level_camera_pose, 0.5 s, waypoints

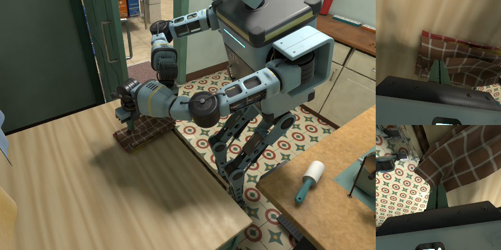R -86 739 923, -12 99 6, -85 -7 -51, 2. L -217 738 784, -10 99 9, 72 0 70, 1. Base. Camera 974, 3 68 74, 100 -4 0
R479685481488599506415493449002 L446685446490599509572500570001 B500500500

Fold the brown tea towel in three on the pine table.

R477686482487599507415493449000 L444686447490599510572501570000 B500500501
